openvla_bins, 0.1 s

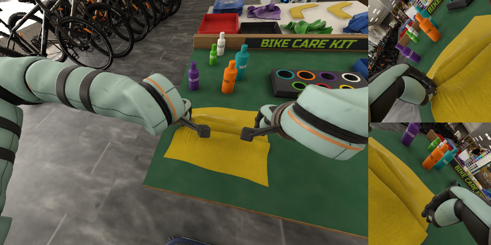R 192 26 364, 8 61 79, 22 -78 58, 0, tips 12 48 97, 18 38 100, 4 36 98. L 4 6 405, 9 60 79, -22 79 -58, 0, tips 15 -41 101, 18 -51 106, 4 -55 104. Base. Camera 358, -9 -61 -79

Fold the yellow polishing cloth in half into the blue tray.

128 128 128 128 128 128 105 127 125 128 129 132 128 128 132 128 128 128 128 128 128 128 0 128 128 128 128 129 128 128 128 128 128 128 128
